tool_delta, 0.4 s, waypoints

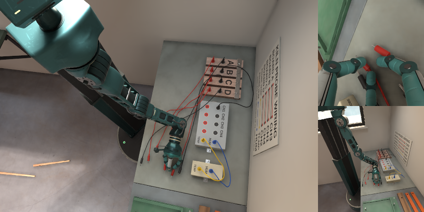R -109 1222 90, -19 69 -70, 19 72 66, 24, tips 0 -19 152, 17 10 153, -18 11 153. Base. Camera 1247, -13 93 34, 99 14 0

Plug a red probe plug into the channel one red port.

R486488476495503502499t500501500i500500500m501499499 B500500500
